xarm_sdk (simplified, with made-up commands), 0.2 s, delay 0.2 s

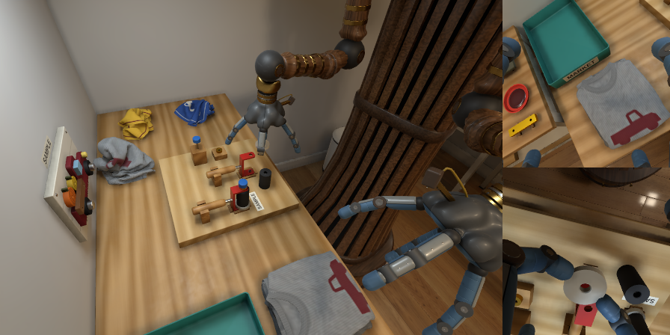R 446 -187 131, 0 0 -100, 72 70 0, 44, tips 0 -33 163, 122 0 174, 0 31 163, -122 0 174. L 603 326 276, 62 -29 -73, -16 -96 24, 195, tips 0 110 179, 110 0 179, 0 -110 179, -110 0 179. Base. Camera 923 337 699, -46 -56 -69, -79 61 3
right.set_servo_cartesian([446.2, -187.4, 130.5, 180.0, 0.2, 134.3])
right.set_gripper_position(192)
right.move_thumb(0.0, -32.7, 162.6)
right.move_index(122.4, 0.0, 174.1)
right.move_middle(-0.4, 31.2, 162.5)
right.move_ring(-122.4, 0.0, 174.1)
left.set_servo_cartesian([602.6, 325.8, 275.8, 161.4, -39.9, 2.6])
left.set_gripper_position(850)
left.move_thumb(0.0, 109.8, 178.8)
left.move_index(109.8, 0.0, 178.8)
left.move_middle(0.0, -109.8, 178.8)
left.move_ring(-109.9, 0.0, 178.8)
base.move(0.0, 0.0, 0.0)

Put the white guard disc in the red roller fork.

right.set_servo_cartesian([444.1, -186.8, 65.2, 180.0, -0.2, 134.1])
right.set_gripper_position(127)
right.move_thumb(0.0, -30.0, 161.4)
right.move_index(122.0, 0.0, 174.3)
right.move_middle(0.6, 27.2, 160.5)
right.move_ring(-122.0, 0.0, 174.3)
left.set_servo_cartesian([603.2, 325.6, 275.5, 161.5, -40.0, 2.5])
base.move(0.0, 0.1, 0.0)
